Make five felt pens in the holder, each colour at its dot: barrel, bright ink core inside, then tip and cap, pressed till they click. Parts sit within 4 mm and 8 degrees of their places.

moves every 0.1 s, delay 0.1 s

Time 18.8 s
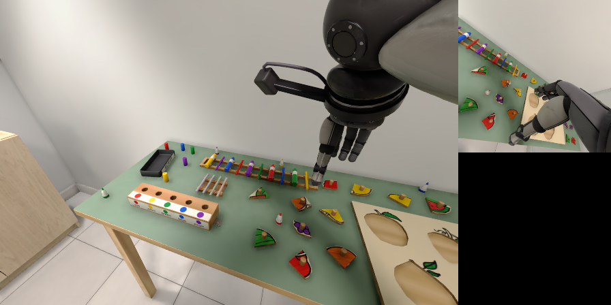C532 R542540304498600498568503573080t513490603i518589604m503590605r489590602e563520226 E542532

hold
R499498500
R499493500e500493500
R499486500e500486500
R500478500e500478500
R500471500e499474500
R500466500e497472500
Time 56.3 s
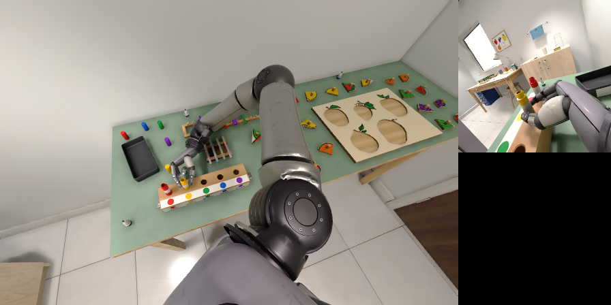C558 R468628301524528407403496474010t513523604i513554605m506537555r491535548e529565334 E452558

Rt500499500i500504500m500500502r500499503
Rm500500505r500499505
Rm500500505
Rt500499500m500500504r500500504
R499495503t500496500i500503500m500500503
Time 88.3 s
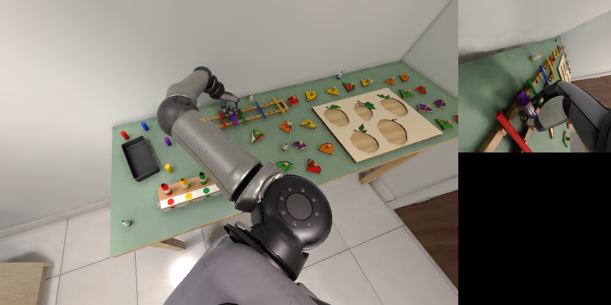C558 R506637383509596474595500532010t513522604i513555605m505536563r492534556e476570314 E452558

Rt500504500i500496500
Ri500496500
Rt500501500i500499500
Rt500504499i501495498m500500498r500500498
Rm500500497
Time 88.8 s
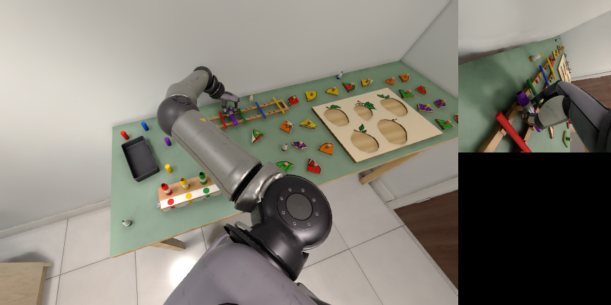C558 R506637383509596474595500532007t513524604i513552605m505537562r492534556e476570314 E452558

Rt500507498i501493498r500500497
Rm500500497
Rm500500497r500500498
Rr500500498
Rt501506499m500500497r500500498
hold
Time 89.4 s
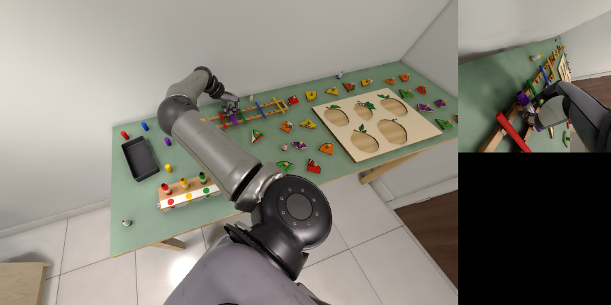C558 R506637383509596474595500532006t513525604i513551605m505537558r492534552e476570314 E452558

Rm500500498r500501498
R500493499
R500483499
R500469496499496503500
R501455492497490508500
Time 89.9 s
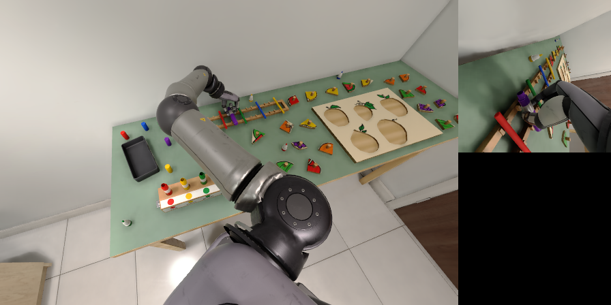C558 R506635383509596474595500532006t513525604i513551605m505537555r492535549e476567314 E452558

R502449485495482515500
R503450477493475522500
R504458470491470527500
R504466466491468530500
R504474464490466530500
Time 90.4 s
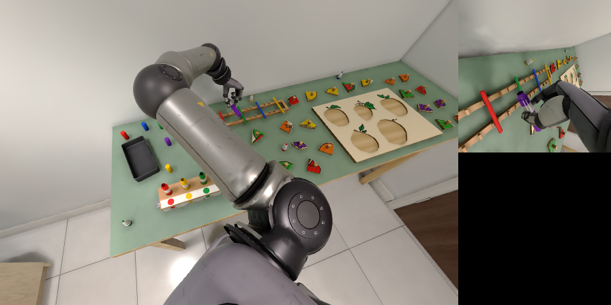C558 R507617376493594466578526556006t513525604i513551605m505537555r492535549e479539307 E452558

R503479463490466530500
R502484462490465530500
R502487462490466531500e568457500
R502490462490466531500e571468503
R502493462490466531500e571479505
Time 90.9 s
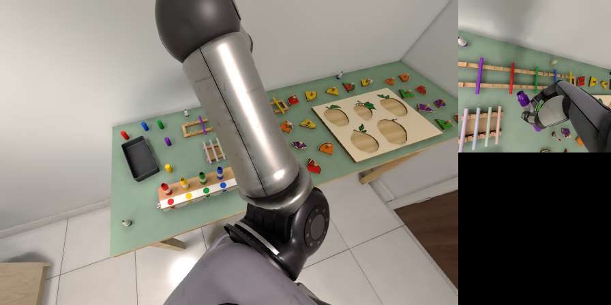C558 R507609360476581446527559576006t513525604i513551605m505537555r492535549e503517305 E452558

R501495461491465531500e570488508
R500496461490465531500
R500498460490466531500e554505512
R500499461490466531500e535512515
R500501461490466531500e524516518
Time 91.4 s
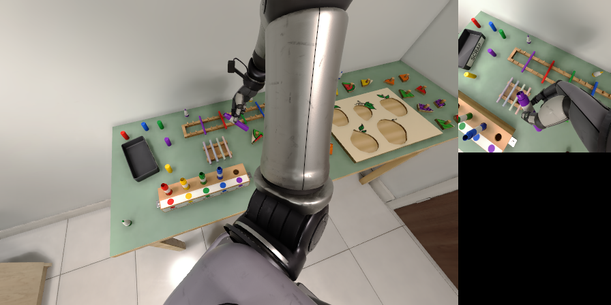C558 R507607344476561424463567565006t513525604i513551605m505537555r492535549e527516308 E452558

R500502462490466531500e516519520
R499504462490466531500e514521522
R499505462490466531500e516524522
R499506462490467531500
R499508463490467530500
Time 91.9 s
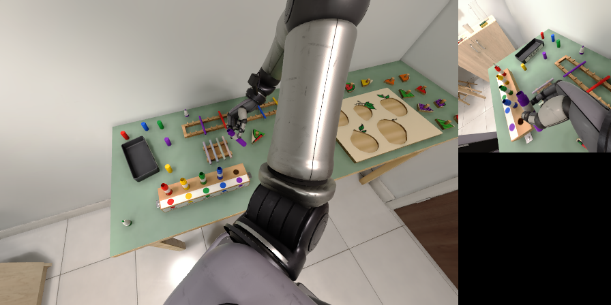C558 R508608328494542410415546527006t513525604i513551605m505537555r492535549e534524316 E452558

R499510465491467530500
R499513469491468529500
R498515474492472525500
R499517481494479519500
R499515488496487512500
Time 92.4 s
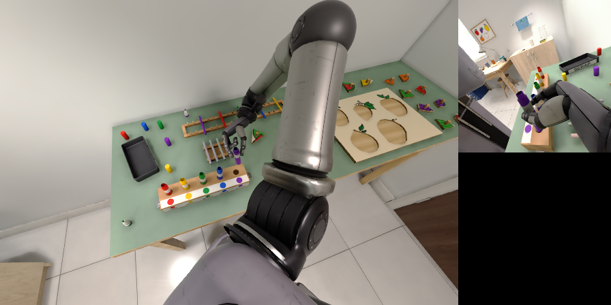C558 R508612315520533408402509482006t513525604i513551605m505537555r492535549e539538325 E452558

hold
hold
hold
hold
hold
hold
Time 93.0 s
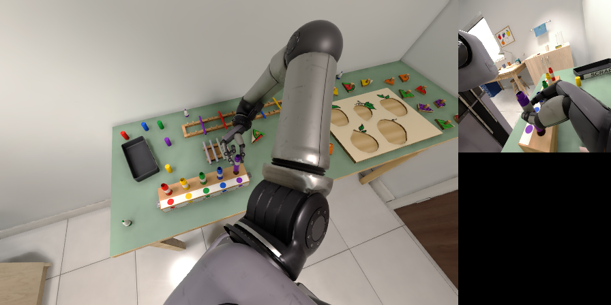C558 R508616313525533409404501474006t513525604i513551605m505537555r492535549e539542327 E452558

R499500499
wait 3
R499502500498500499500
R499504500496500498500
R500507500495500498500
R500509500
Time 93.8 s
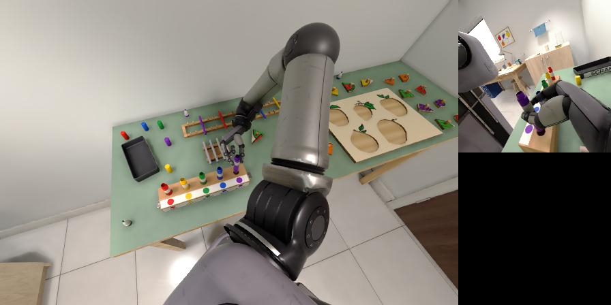C558 R508617313526529408404501474006t513525604i513551605m505537555r492535549e539544328 E452558

R500509499498500499500
R500509499
hold
hold
hold
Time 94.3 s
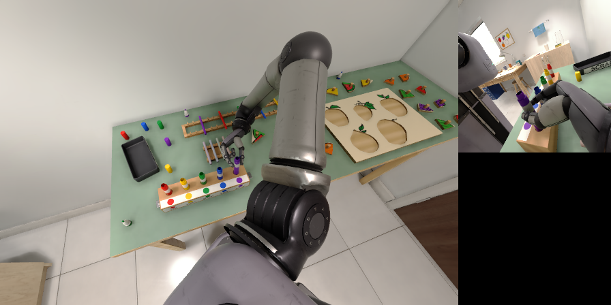C558 R508620313526527407404501473006t513525604i513551605m505537555r492535549e538547329 E452558

R499500499
hold
hold
R499505499
R500510499
R500514499
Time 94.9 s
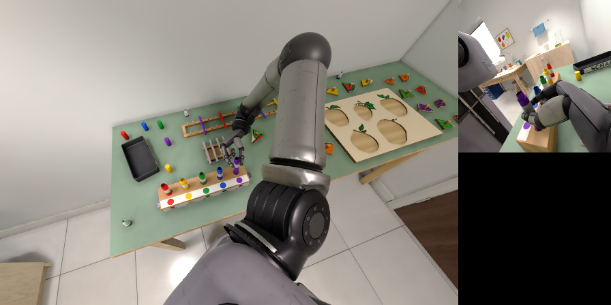C558 R508621313526527407404501474006t513525604i513551605m505537555r492535549e538548329 E452558

R500514499
R500513500
R499512499
hold
R500504499
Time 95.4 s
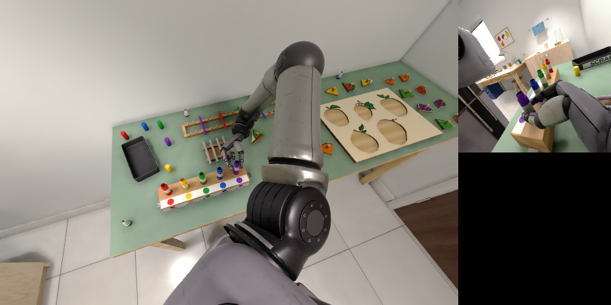C558 R508626313526527407404501473006t513525604i513551605m505537555r492535549e537553331 E452558

hold
R500500499
hold
hold
Rt501503499i500497499
Rt499500500i500499500
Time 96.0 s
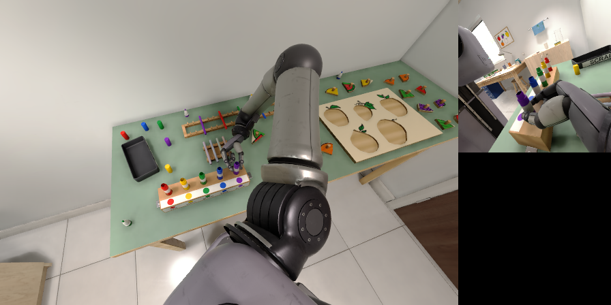C558 R508627313526527407404501474006t513525604i513551605m505537555r492535549e537553331 E452558

Rt500498500i500502500
Rt500497500i500503500
Rt500496500i500504500
Ri500504500m500500501r500500501
Ri500504500m500500504r500499503
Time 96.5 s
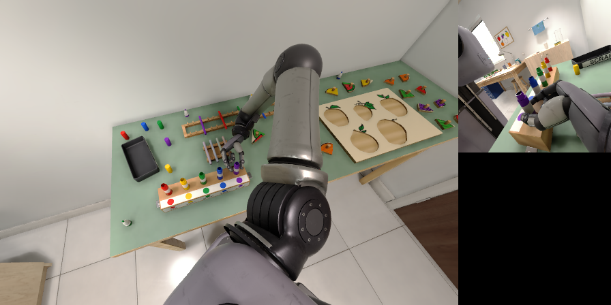C558 R508627313526527407404501474013t512521604i513556605m505537555r492535549e537553331 E452558

Rr500499504
R498495504t500502500i499499500m500500505r500499504
R496487511m500499503r500500503
R494480521502507495500i500498500m500500502
R494478528504517488500m500500501r500500501e502477492
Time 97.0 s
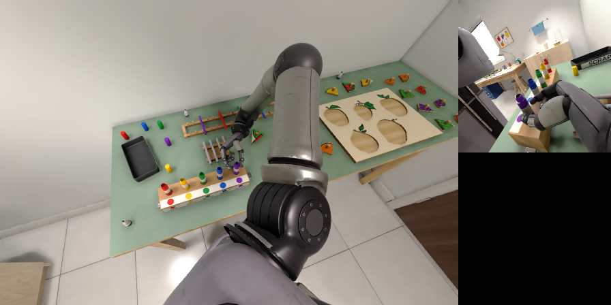C558 R507624316525528407403502475012t512522604i512557605m505536561r492534555e537551331 E452558

R495481534507527480500m500501501
R495484537508534476500
R495487539509537473500
R495489539509539472500
R495491539509540472500
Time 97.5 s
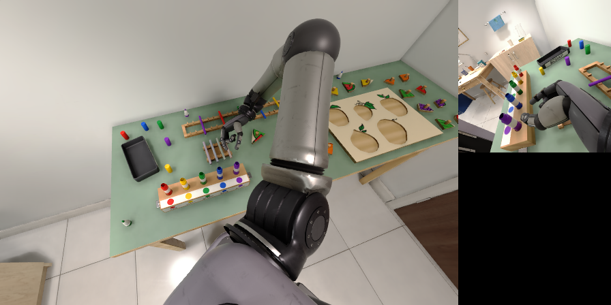C558 R504618331493535406408534519012t512522605i513556605m506537562r492534555e538538325 E452558

R494493538509540472500
R494494538510540472500
R494495537510539472500
R494496537510539472500e462470479
R493497536509539472500e453475479
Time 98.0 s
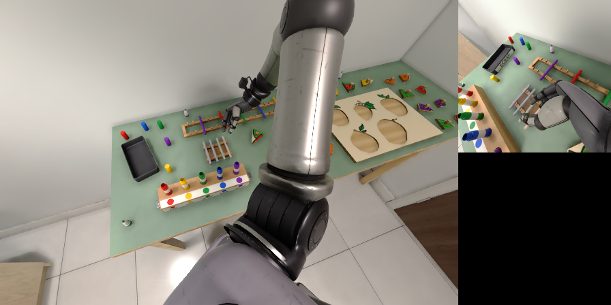C558 R501617348463555425452557566012t512522605i513556605m506537562r492534555e529524317 E452558

R492498536509539472500e445481478
R492499535510539472500e438489478
R492500534510539472500
R492500534510539472500
R491502533510540472500
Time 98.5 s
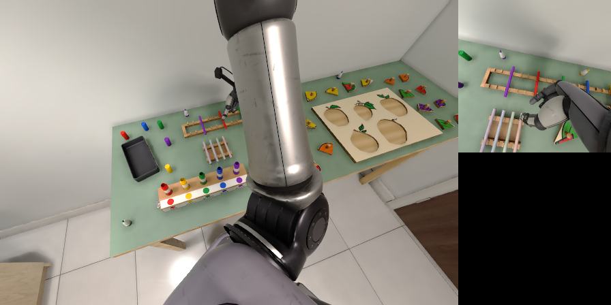C558 R498617363457579457517554582012t512522605i513556605m506537562r492534555e503520308 E452558

R490503533510540472500
R489506532510540472500
R488508531510539472500
R487511529510539472500
R488514526510538473500
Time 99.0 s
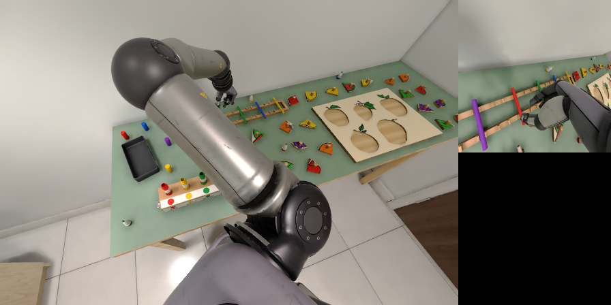C558 R496620378477597488575525561012t512522605i513556605m506537562r492534555e472543301 E452558

R490518521509533476500
R494520515507525482500
R497518509505516488500
hold
R500504500501504498500
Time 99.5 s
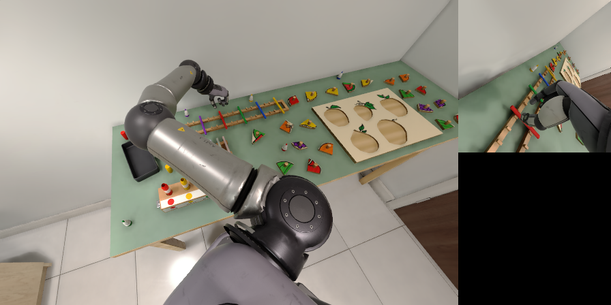C558 R494628385500600500594500533012t512522605i513556605m506537562r492534555e467565303 E452558

hold
hold
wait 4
R501498499
hold
hold
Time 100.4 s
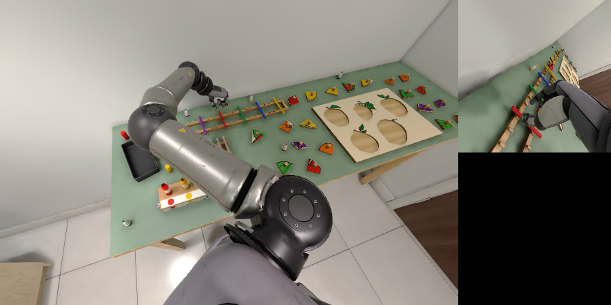C558 R494628385500600500595500532012t512522605i513556605m506537562r492534555e467565303 E452558

R499506502501500500500
R498514505t500503500i500497500
R497521506501499500500t500504499i500497499m500500499
R498523504t500502500i500498500m500500501
R499520501t500503499i500497499m500500499
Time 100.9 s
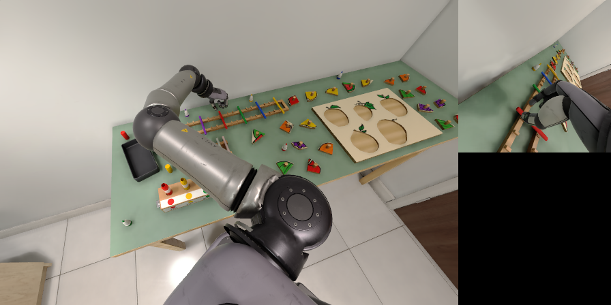C558 R493633387500600501594500533007t513525604i513554605m506537562r492534555e468568305 E452558

R500517499t500500501i500500501m500500501
R500510499t500502500i500498500m500500499
Rt500499500i500501500m500500501
R500501499i500501500
Rt500504500i500497500
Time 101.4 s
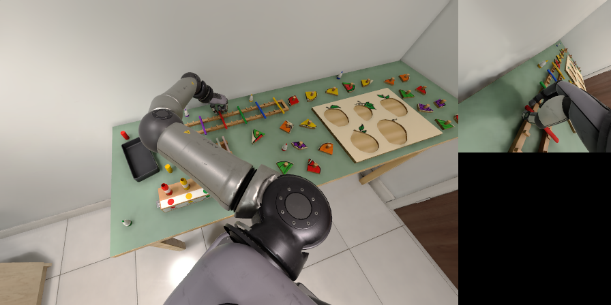C558 R493638387500600501594500533007t513525604i513553605m506537562r492534555e469571306 E452558

Rt500504500
Rt500504500i500495500
Rt500504500i501496500
Rt500504500i501496500
Rt500499500i500497500
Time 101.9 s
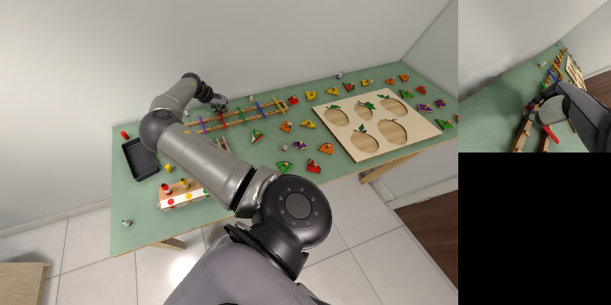C558 R493638387500600501594500533000t513530605i514548606m506537563r492534555e469571306 E452558

Rt500502499i500497499m500500499r500500499
Rm500500497r500500498
Rt501505499i501496499
Rt500505499r500501498
Rm500500498
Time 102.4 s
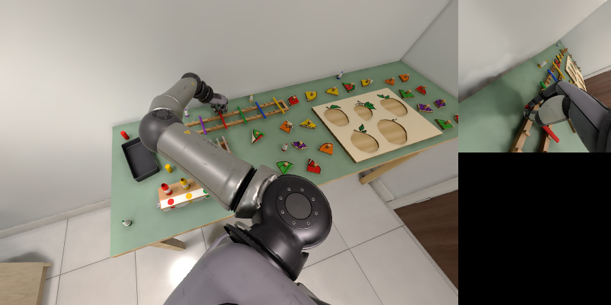C558 R493638387500600501594500533000t513530604i514548606m506537560r492534553e469571306 E452558

Rt500504499
hold
hold
R500488499e498497498
R500476498e497490496
R499460497500499502500e496478494
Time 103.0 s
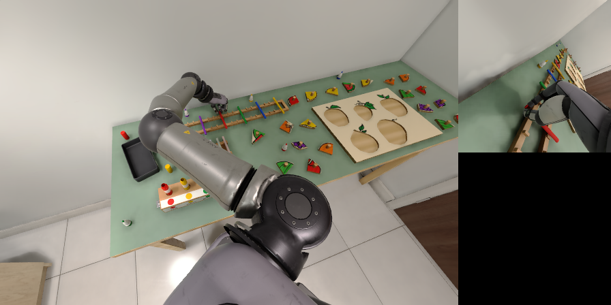C558 R493636387500600501594500533000t513530604i514548606m506537558r492535552e468570305 E452558

R499449495499497503500e496468490
R498439491498493507500e497455486
R497434486496488512500e501443482
R494434479495482517500e506434478
R492436472493477522500e513429475
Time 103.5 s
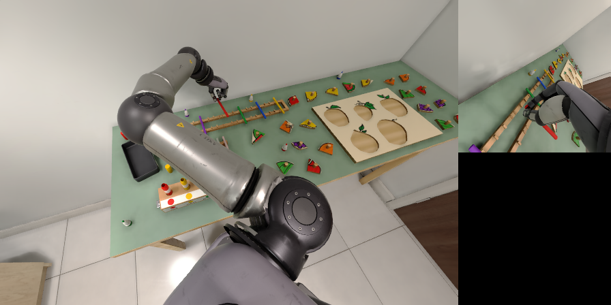C558 R492613383489599497589512543000t513530604i514548606m506537558r492535552e468552300 E452558

R489441465492473525500
R487446459491470528500
R485454455491468530500
R483460452490467532500
R481467451490466532500
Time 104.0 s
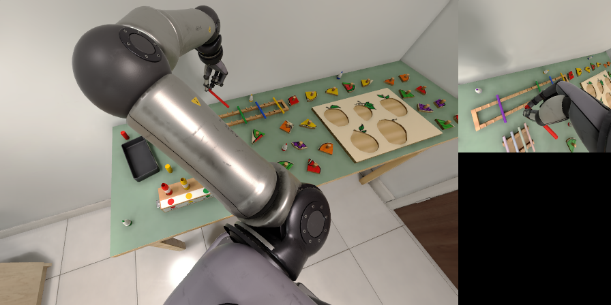C558 R485592367457587475554547570000t512530604i514548606m506537558r492535552e479524289 E452558

R480473450490465532500t502504499e550458491
R479478450490465532500e549467497
R479482449490465533500e548475503
R478486449489466533500
R478489448489466533500
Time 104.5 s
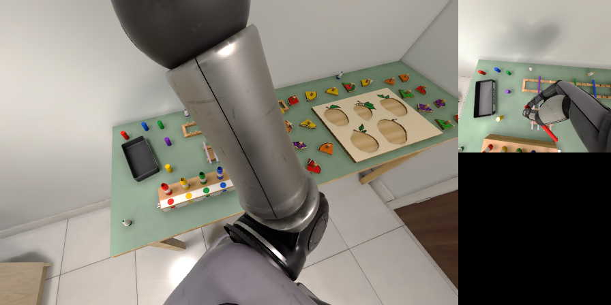C558 R476582346445558440491568573000t514530605i514547606m506537558r492535552e499510287 E452558

R477492448489466532500
R476495448490466532500
R475498448490466532500e527506529
R475500449490466532500e520512533
R475502449489466532500e513518537
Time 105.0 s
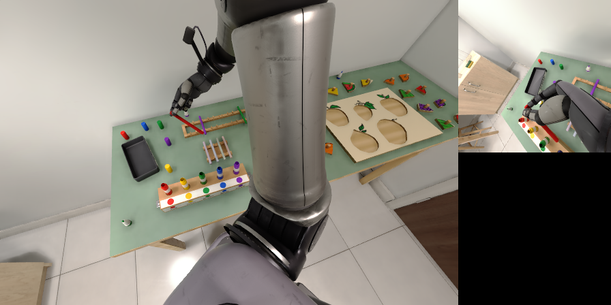C558 R467579324463526411432558545000t514530605i514547606m506537558r492535552e512509296 E452558

R476504450489466532500e506524539
R476506451489466533500e498529540
R477509453490467532500e488535540
R478513456490468531500e480539537
R480516461491470529500e473542532
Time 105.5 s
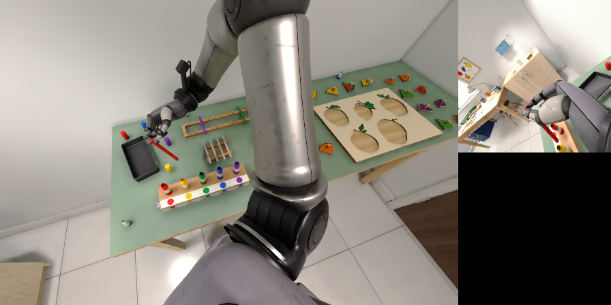C558 R459581304503503400403523498000t514530605i514547606m506537558r492535552e511521312 E452558

R485519470492476523500e473539525
R490520480495484516500e477532518
R495515489497491509500
R498508494
hold
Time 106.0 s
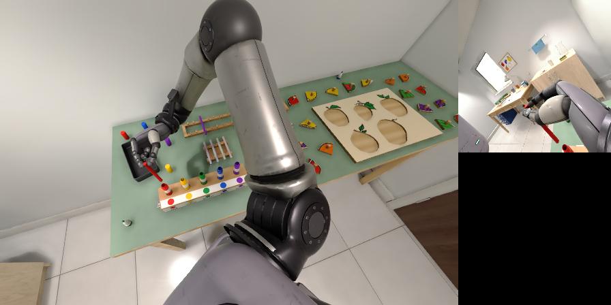C558 R455588296526499403403499474000t514530605i514547606m506537558r492535552e503533319 E452558

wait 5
R499500499
hold
hold
Rt500504499
hold
hold
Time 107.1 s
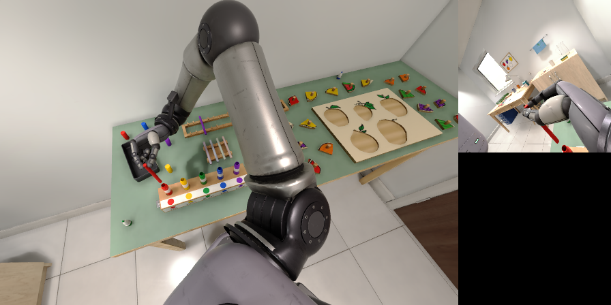C558 R455588296526499404404499474000t513530605i514547606m506537558r492535552e503533319 E452558

R500505499499500501500
R501510500498500502500
R501513500
R501511500
R500509500
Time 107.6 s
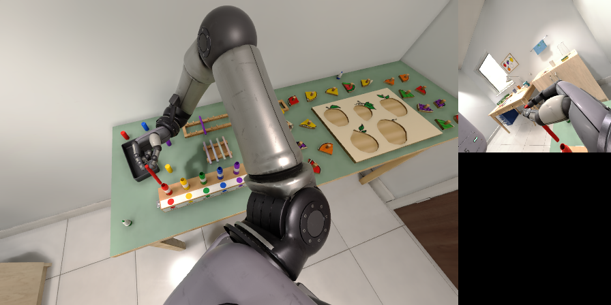C558 R455591297526498404404497474000t513530605i514547606m506537558r492535552e502536321 E452558

R500508499
R500508499
R500508499
hold
hold
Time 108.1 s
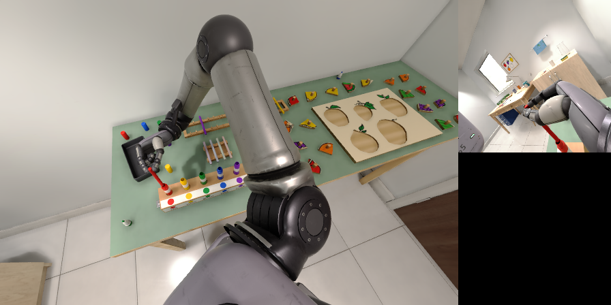C558 R455595297526498404404497474000t513530605i514547606m506537558r492535552e501539322 E452558

hold
hold
R500505498
R500512498
R499519499
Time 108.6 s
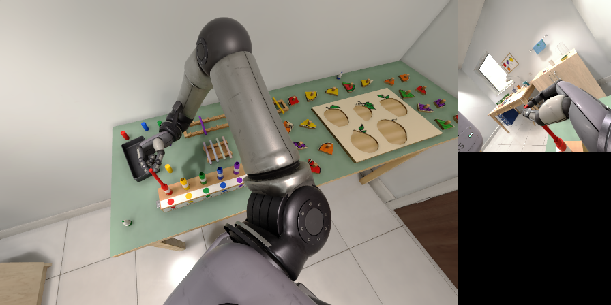C558 R455597297526498404404497474000t513530605i514547606m506537558r492535552e501540322 E452558

R499524499e490518504
R499527499e489521504
R500528498e489522504
R500529498
R500528498
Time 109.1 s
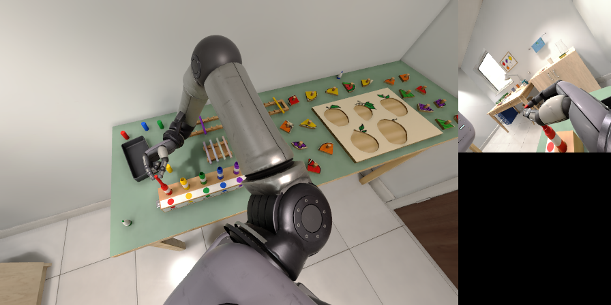C558 R455607297526498404404497474000t513530605i514547606m506537558r492535552e497548324 E452558

R499525498
R499520499
R500516499
R500514499
hold
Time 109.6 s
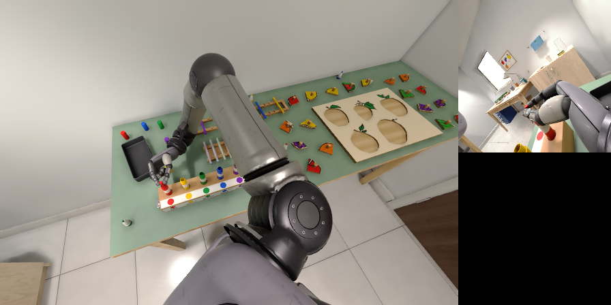C558 R455616297526498404404497474000t513530605i514547606m506537558r492535552e495555326 E452558

hold
hold
hold
Rt500503500i500497499
Rt500501500i500499500
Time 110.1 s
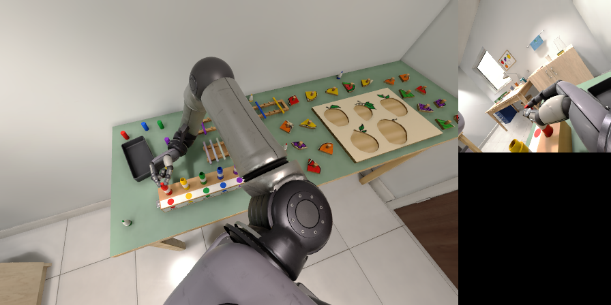C558 R455617297526498404404497474000t513530605i514547606m506537558r492535552e494556326 E452558

Rt500499500i500501500
Rt500498500i500502500
Rt500497500i500503500
Rt500496500i499505500
Ri499505500m500500502r500500501
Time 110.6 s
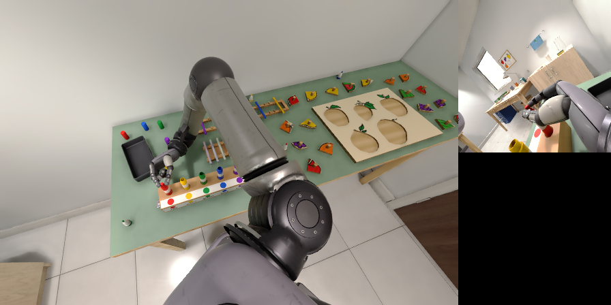C558 R455617297526498404404497474004t513527605i513551606m506537558r492535552e494556326 E452558

Rr500499502
Rr500499503
Ri500500499m500500502
hold
hold
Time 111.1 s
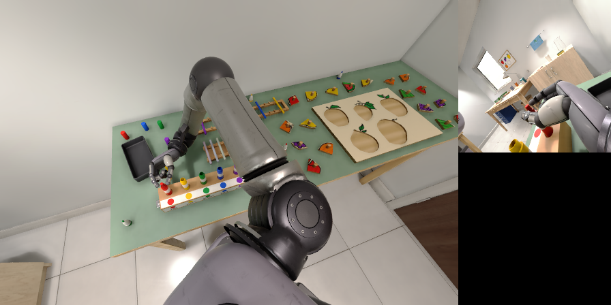C558 R455617297526498404404497474007t513525605i513553605m506537562r492534555e494556326 E452558

R500499500t500498499i500503500
R498493508
R498486518500502499500t500498500
R504479533502508493500e515481502
R515476545505517485500e528469503
R528477554507524477500e538459501
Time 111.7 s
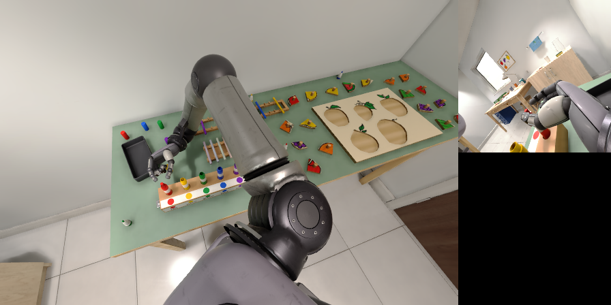C558 R456613303522498402402501478011t513523605i513556605m506537562r492534555e499552326 E452558

R539480556508529473500e541455497
R546483556508530471500e539456492
R550486554508531471500e533459488
R552488553508530471500e527464485
R553490551508530472500e519468483
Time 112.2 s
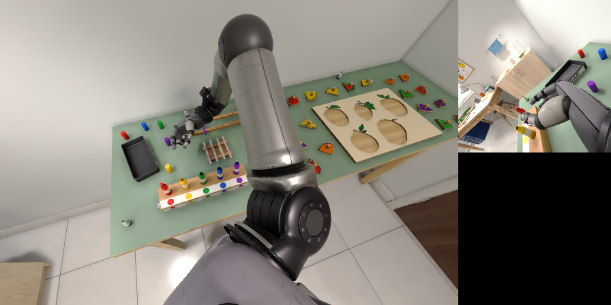C558 R470606326483508402409538519011t513523605i513556605m506537562r492534555e513534323 E452558

R554492550509530472500e512472483
R554493549509530472500e506477484
R555494549509530471500e500481485
R554494549508529471500e495487488
R554496548508529471500e491491491
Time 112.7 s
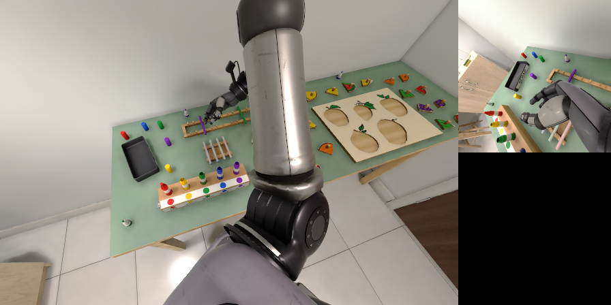C558 R491604347451532419447563557011t513523605i513556605m506537562r492534555e516525317 E452558

R554497547508529471500e488496494
R554499546509530471500e485500497
R554499546509530471500e483505500
R553501546509530471500e480510503
R552503546509530470500e479516507
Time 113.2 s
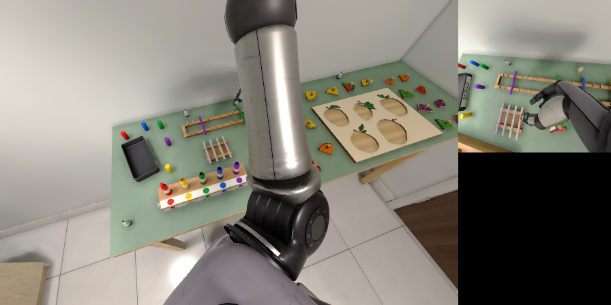C558 R513604367441561447502566575011t513523605i513556605m506537562r492534555e511525316 E452558

R552505546509530470500e477523511
R551507545509530470500
R550510545509531470500
R549514544509531469500
R547520543509532468500
